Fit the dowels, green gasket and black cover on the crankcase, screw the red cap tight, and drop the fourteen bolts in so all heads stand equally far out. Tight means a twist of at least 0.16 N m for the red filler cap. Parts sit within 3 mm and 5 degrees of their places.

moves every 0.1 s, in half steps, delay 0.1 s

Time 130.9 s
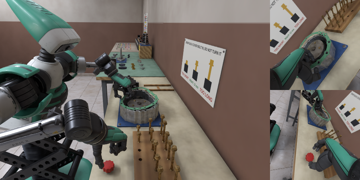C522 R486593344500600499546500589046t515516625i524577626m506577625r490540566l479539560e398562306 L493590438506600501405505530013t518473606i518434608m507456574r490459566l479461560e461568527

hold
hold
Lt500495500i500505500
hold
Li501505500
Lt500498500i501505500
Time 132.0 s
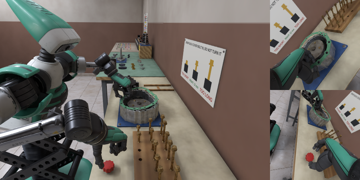C522 R486593344500600499546500589046t515516625i524577626m506577625r490540566l479539560e398562306 L493590438506600501405505530002t518466606i518441608m507456574r490459566l479461560e461568527

Lt500499499i501506498m500500498r500500498l500499498
Li501507497m500500497r500500497l501500497
Lt500498499m500500497l501500497
Lm500500497r500500497l500500497
Lm500500497r500500497
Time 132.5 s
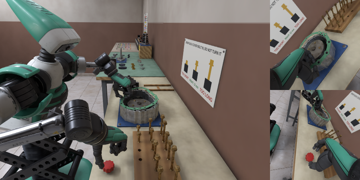C522 R486593344500600499546500589046t515516625i524577626m506577625r490540566l479539560e398562306 L493590438506600501405505530001t518465606i518442608m507456571r490460563l479461556e461568527

Lm500500497l500500498
Lm500500497r500500497l500499498
L497494500m500500497
L497490500499500502500m500500497r499499498l500499498
L499488502499500504500m500499498
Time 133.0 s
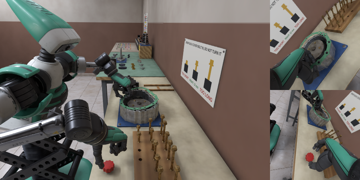C522 R486593344500600499546500589046t515516625i524577626m506577625r490540566l479539560e398562306 L493589438505600501405505530000t517466606i519444607m507456566r490459559l479460553e461568527

L500492503499500504500t501497499i501503499l500499499
L500494503500500506500r500499499
L500494503500500506500
L502492501500500506500i500503499r500499499
L502494501499500504500
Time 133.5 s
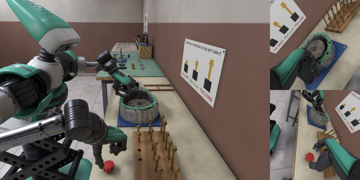C522 R486593344500600499546500589046t515516625i524577626m506577625r490540566l479539560e398562306 L493587439500600501404500530001t518466606i519445608m507455565r490458558l478459552e461567526

hold
hold
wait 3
L500498500500500503500
L503496500500502503500
L503494500499502504500t501496498
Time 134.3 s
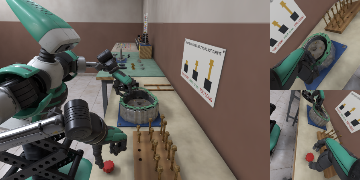C522 R486593344500600499546500589046t515516625i524577626m506577625r490540566l479539560e398562306 L493587439498600501405498530000t518466606i519445608m507455565r490458557l478459552e461567526

L503496500
hold
hold
hold
hold
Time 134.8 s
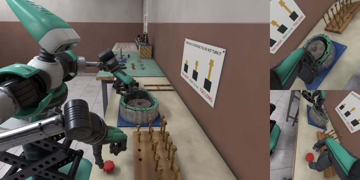C522 R486593344500600499546500589046t515516625i524577626m506577625r490540566l479539560e398562306 L493586439497600500405497531000t518465606i519445608m507455565r490458557l478459552e462567526

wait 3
L498502499
L498504499
L500506500500502500500
L500508500
L500510500
L500510500
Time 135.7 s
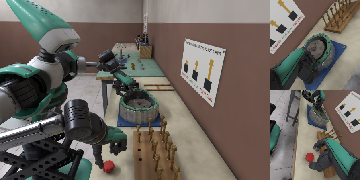C522 R486593344500600499546500589046t515516625i524577626m506577625r490540566l479539560e398562306 L493588439497600500405497531000t518465606i519445608m507455565r490458557l478459552e461568526

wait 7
Lt500498499i500502500
Lt501500500i500501500
Lt500501500i500499500
Lt500502500i500498500
Lt500503500i500497500
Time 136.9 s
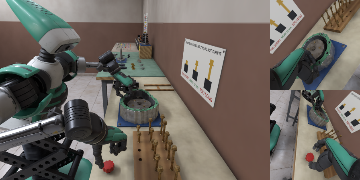C522 R486593344500600499546500589046t515516625i524577626m506577625r490540566l479539560e398562306 L493589439497600500405497531002t518466606i519444608m507455565r490458557l478459552e461569527

Lt500503500i500496500
Lt500507500i499490500m500501504r500501502l500501502
Lt500505500m500501506r500501504l501502503
Lt500502500m500500506l501502503
Lm499500505l501502503
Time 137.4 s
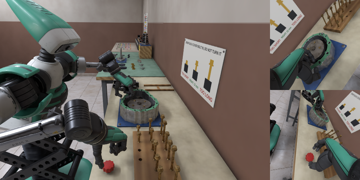C522 R486593344500600499546500589046t515516625i524577626m506577625r490540566l479539560e398562306 L493589439497600500405497531013t518473606i518434608m507456569r490459560l479460555e461569527

Lr500500502
Lt499500500m500500502r500500502l500500502
Lm500500501r500500502l500500502
Lm500500501r500500502
Lr500500502
L500498500r500500502l500499501
L500488500
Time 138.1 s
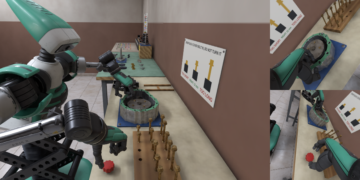C522 R486593344500600499546500589046t515516625i524577626m506577625r490540566l479539560e398562306 L493589439497600500405497531013t517473606i518433608m506456574r490459565l479462559e461568527

L500474500r500501501
L498462499
L500456500
L499458502
L499466502
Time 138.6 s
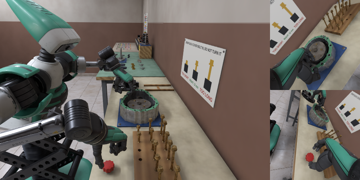C522 R486593344500600499546500589046t515516625i524577626m506577625r490540566l479539560e398562306 L493581438497600500405497531013t517473606i518433608m506456574r490460566l478461559e463565525

L500482500
hold
L500500500
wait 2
Lt500501501i499499502m500500501
Lt501507509i499491511m500499512
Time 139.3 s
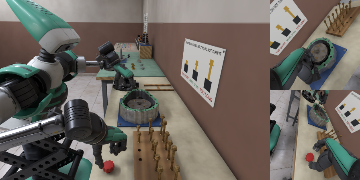C522 R486593344500600499546500589046t515516625i524577626m506577625r490540566l479539560e398562306 L493578439497600500405497531013t517473607i517433609m506456574r490460566l478461559e463564524

Lt501520517i501477517m499488533
Lt500532516i505468513m499459547
Lt498530507i505475504m500445536
Li505488500m501452517
Lt498509498i503494499m501473502
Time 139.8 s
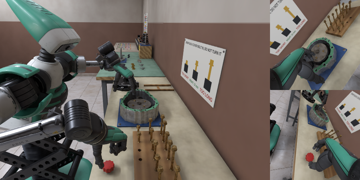C522 R486593344500600499546500589046t515516625i524577626m506577625r490540566l479539560e398562306 L493578439497600500405497531092t516508624i522398625m505405626r490460566l478461559e463564524

hold
hold
hold
L498496530t500498501i500502501m500503500
L497494563t500493501i500508500m500508500e468500557
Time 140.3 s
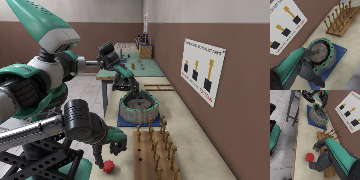C522 R486593344500600500546500589046t515516625i524577626m506577625r490540566l479539560e398562306 L493578440497600500405497531096t515512623i523396625m506395625r490460566l478461559e462564526

L496494594502508501500t500488501i500511500m500513500e445504584
L496496607503520503500t500486501i500511500m500512500
L496498610505532504500i500511500m500512500
L496504604505538504500i500512500m500512500
L497506597505540504500t500497498i500511500m500512500
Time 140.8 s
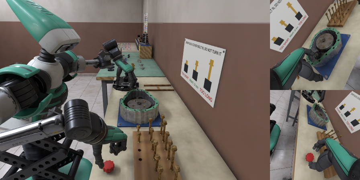C522 R486593344500600500546500589046t515516625i524577626m506577625r490540566l479539560e398562306 L492577465496600503413495549067t515496625i523415626m506414625r490460566l478461559e444566547

L498506595503542505500t500492499i500511500m500512500
L497504597505542504500t500489500i500512500m500512500
L498504598505542504500t500488500i500512500m500512500
L497504597505542504500t500489500i500513500m500512500
L497506597506542505500t500490500i500506500m500510500
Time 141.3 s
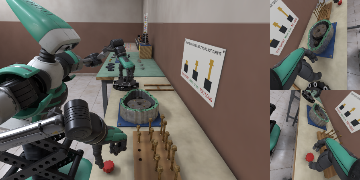C522 R486593344500600500546500589046t515516625i524577626m506577625r490540566l479539560e398562306 L491579490495600508436490576034t515482624i523433626m506433625r490460566l478461559e426565558

L497506597506542505500t500490500i500506500m500505500
L497506597505542504500t500489500m500503500
L495504598505542504500t500496499i500504499m500503499
L495506598506542502500t502480494i499512496m500511496r500499498l501500499e482490506
L498506595506540502500t500497500i500501500m501500500r500499500l501500500e489492504
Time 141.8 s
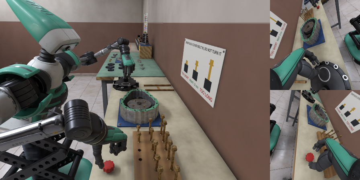C522 R486593344500600500546500589046t515516625i524577626m506577625r490540566l479539560e398562306 L490580515496599514467485593010t516468623i523442624m506442624r490460566l479461559e417564561

L497510587505538504500r500500501
L497524563505528504500t500498500i500499500m500499500r500500501
L499534536503516503500t499502501i500498501m500498501
L498526514
L499510504
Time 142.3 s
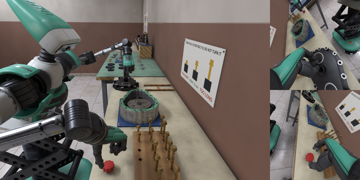C522 R486593344500600499546500589046t515516625i524577626m506577625r490540566l479539560e398562306 L490586529498598517486483598010t515465624i523441626m506440625r490460566l479461559e416563561

hold
L501500498
hold
hold
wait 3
L498512499
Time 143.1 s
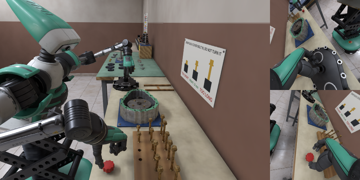C522 R486593344500600499546500589046t515516625i524577626m506577625r490540566l479539560e398562306 L490586529498598518486482597012t515467624i523440626m507440625r490460566l479461559e416563561

L500524497
L498528499
L500524500
L500522500
L500520500
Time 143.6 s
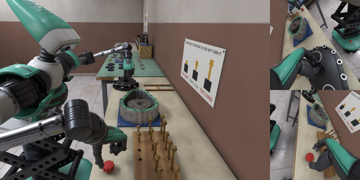C522 R486593344500600499546500589046t515516625i524577626m506577625r490540566l479539560e398562306 L490592528498598518486482597012t515467624i523440626m507440625r490460566l479461559e414564561

L500512500
hold
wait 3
Lt500495500i500507499m500505500
hold
Lt500495500i500506500m500505500
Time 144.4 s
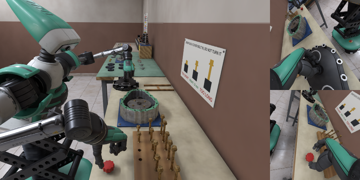C522 R486593344500600499546500589046t515516625i524577626m506577625r490540566l479539560e398562306 L490594528498598518486482597006t515465625i523445625m507443626r490460566l479461559e414564561

Lt500500499i500505500m500506500
L498500499t500498499i500501500m500501500
Lt502483494i498506497m499506496r500500499l500500499
Lt504467485i497513493m499512492r500500497l500500498
Lt505466484i497514493m499513492l500500497
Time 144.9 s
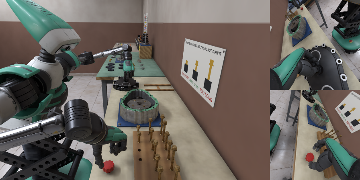C522 R486593344500600499546500589046t515516625i524577626m506577625r490540566l479539560e398562306 L490594528498598518486482597000t515462624i523449625m507447624r490460565l479461558e413564562

Lt505464480i496517491m498515490r500500497
Lt505462478m497517489r500500497l501500498
Lt506462478i494517491r500500497l501499498
Lt506461477i496519489m500517489r500500497l501499498
Lt506460476i496520489m498518489r500500497l500500498
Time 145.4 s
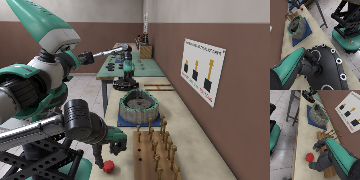C522 R486593344500600499546500589046t515516625i524577626m506577625r490540566l479539560e398562306 L490594528498598517486483597000t515461624i523449624m506447624r490460560l479460555e413564562

L500498500t507459474m498519488l500500498
L500488500t507458474r500499497l500500498
L500472500t507457473i495520489l500499498
L500446500t508456470i495522487m498521486
L500420497t509454468i494523486m498523484r499499499l500499499
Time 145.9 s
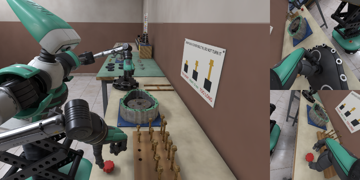C522 R487593344500600499546501589046t515516625i524577626m506577625r490540566l479539560e398562306 L490590529498599517486483598000t514460623i523449624m506447624r491459557l479459551e415564561

L500396494
L503386487r499498499e553490484
L508396462
L513418435e566482475
L519450409e563484472
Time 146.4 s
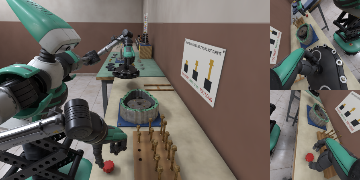C522 R486593344500600499546501589046t515516625i524577626m506577625r490540566l479539560e398562306 L492566522498599517486483598000t514460623i523449624m506447624r490457556l478459551e428562557

L523474396e560490469
L522490390501502498500e561498465
L522496390e558500463
L522496390501500498500
L522494390
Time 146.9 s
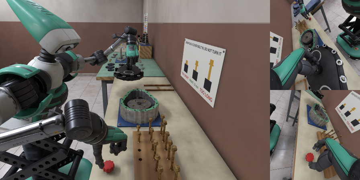C522 R487593344500600499546501589046t515516625i524577626m506577625r490540566l479539560e398562306 L498564495498598517487482598000t514460623i523449624m506447624r490457556l478459551e443560548

L522496390
L522496390
L522494390
L522494390e551484436
L522494390e547482432
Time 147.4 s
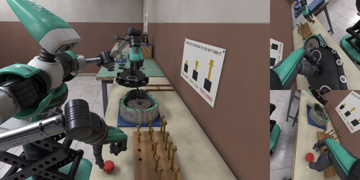C522 R487593344500600499546501589046t515516625i524577626m506577625r490540566l479539560e398562306 L504564468497598518487482598000t514460623i523449624m506447624r490457556l478459551e458558533

L522496390e543482431
L522494393500500497500
L523496396
L520498402
L517502412
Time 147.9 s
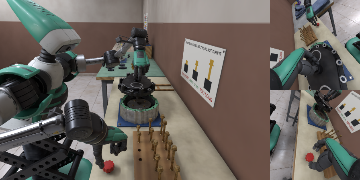C522 R487593344500600499546501589046t515516625i524577626m506577625r490540566l479539560e398562306 L510564441498598518487482598000t514460623i523449624m506447624r490457556l478459551e468554514

L514504428
L511502447
L506500471
hold
hold
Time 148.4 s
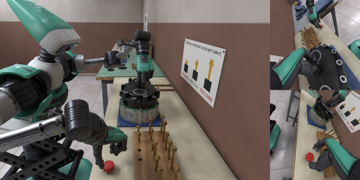C522 R487593344500600499546500589046t515516625i524577626m506577625r490540566l479539560e398562306 L512566429498598518487482598000t514460623i523449624m506447624r490457556l478459551e470553504

hold
Lt510455468m498524483
L498494499
hold
hold
hold
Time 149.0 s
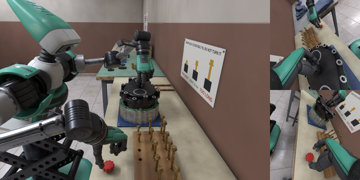C522 R487593344500600499546500589046t515516625i524577626m506577625r490540566l479539560e398562306 L513566429498598517487483598000t514460623i524449624m506447624r490457556l478459551e470554505

hold
hold
L496492502
hold
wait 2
L496498502497496497500
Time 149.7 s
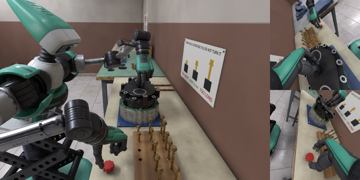C522 R487593344500600499546500589046t515516625i524577626m506577625r490540566l479539560e398562306 L512566430498598517487483598000t514460623i524449624m506447624r490457556l478459551e470554505

L493506502494492495500
L493516505492492494500e493518530
L493520505494494495500e491518529
L496514502497496497500e493512520
hold
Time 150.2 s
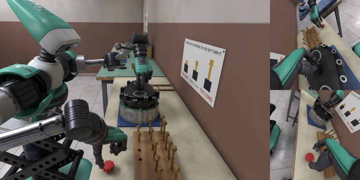C522 R487593344500600499546500589046t515516625i524577626m506577625r490540566l479539560e398562306 L511570430501599512481489598000t514460623i524449624m506447624r490457556l478459551e469558511

hold
hold
hold
hold
hold
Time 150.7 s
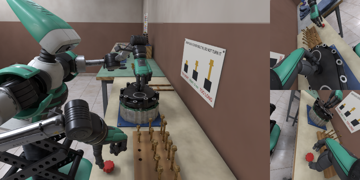C522 R486593344500600499546500589046t515516625i524577626m506577625r490540566l479539560e398562306 L511570430501599512481489597000t514460623i524449624m506447624r490457556l478459551e469558511

L500498500
L500502500500502500500
hold
hold
hold
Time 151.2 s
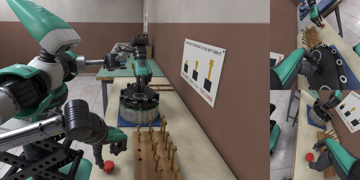C522 R487593344500600499546500589046t515516625i524577626m506577625r490540566l479539560e398562306 L512571430501599511482489598000t514460623i524449624m506447624r490457556l478459551e469559511

hold
hold
Lt510455469m498525482
hold
hold
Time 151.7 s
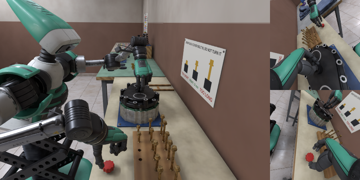C522 R487593344500600499546500589046t515516625i524577626m506577625r490540566l479539560e398562306 L512571430501599511482489598000t514460623i524449624m506447624r490457556l478459551e469559511

L497496500
hold
L499500502
L500504500
L498508499
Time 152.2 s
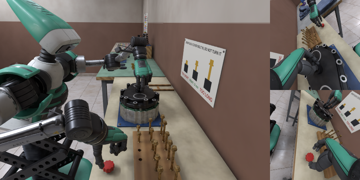C522 R487593344500600499546500589046t515516625i524577626m506577625r490540566l479539560e398562306 L512572430501599511482489598000t514460623i524449624m506447624r490457556l478459551e469559512

L498506499
L497500500
L497496500500498497500
hold
L497494500500500500500
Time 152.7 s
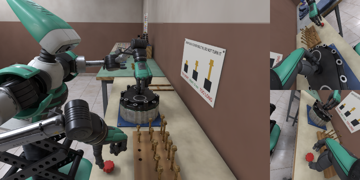C522 R487593344500600499546500589046t515516625i524577626m506577625r490540566l479539560e398562306 L512574430502599511481490598000t514460623i524449624m506447624r490457556l478459551e468560512

hold
hold
L497498500t508464479i495518491m499519487
Lt503486495i498506497m500507496
Lt500501500i500499500m500499500
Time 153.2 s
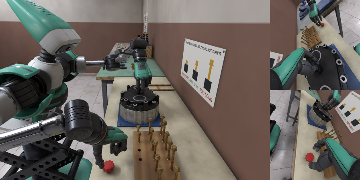C522 R487593344500600499546500589046t515516625i524577626m506577625r490540567l479539560e398562306 L512575430502599511481490598000t514458623i523451624m506447624r490457556l478459551e468561512

Lt500504501
Lt500505501i501494501m500496501r500501501l500500501
L502506501t501504500i500493500m500495500r500502504l501501504
Lt501503500m500495500r500503506l501501504
Li500496500r500502506l501501505
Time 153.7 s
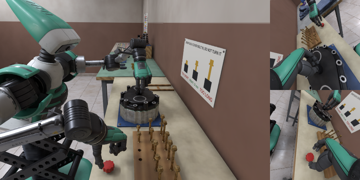C522 R486593344500600499546500589046t515516625i524577626m506577625r490540567l479539560e398562306 L512574430502599511481490598007t514465624i524443624m506442625r490459558l478460553e468560512

Li500498501m500498501r500502503l500500502
Lr500500502l500500502
Lr500499503l501501503
Lr500499503l501501503
hold
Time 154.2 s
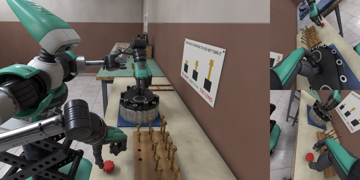C522 R486593344500600499546500589046t515516625i524577626m506577625r490540567l479539560e398562306 L512574430502599511481490598011t515466624i524440625m506439625r490460565l479461559e469560512

hold
L498496499
L498486499
L500472500
L500462500
L500462500
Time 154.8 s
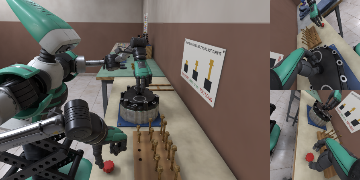C522 R486593344500600499546500589046t515516625i524577626m506577625r490540567l479539560e398562306 L512571430502599511481489598011t515466624i524440625m506439625r490460566l479461560e469558511

L499474502
hold
hold
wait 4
L501500498
hold
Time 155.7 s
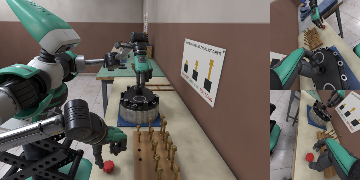C522 R486593344500600499546500589046t515516625i524577626m506577625r490540567l479539560e398562306 L512567430502599511481490598011t515466624i524440625m506439625r490460566l479461560e469556510

hold
hold
R500518500
R500536500
R500542500
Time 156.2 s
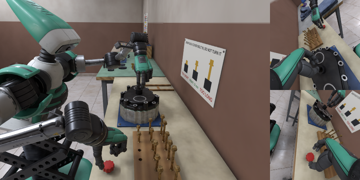C522 R486597344500600499546500589046t515516625i524577626m506577625r490540567l479539560e398562306 L512567430502599511481490598011t515466624i524440625m506439625r490460566l479461560e469556510

R500532500
R500516500
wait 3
R500500500
Rt500506500i500494500m500494500
Rt500511500i500488500m500488500
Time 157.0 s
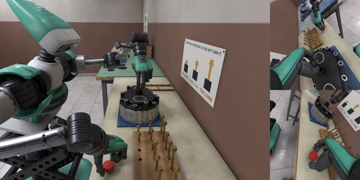C522 R487601344500600499546500589046t515516625i524577626m506577625r490540567l479539560e397562306 L512567430502599511481490598011t515466624i524440625m506439625r490460566l479461560e469556510

Rt500512500i500488500m500489500
Rt500504499i500497499m500498499r500500499l500500499
Rt501508498i499497499m500498499r500500497l500500498
Rt501512497i499496498m500497498l500500497
Rm500496498r500500497
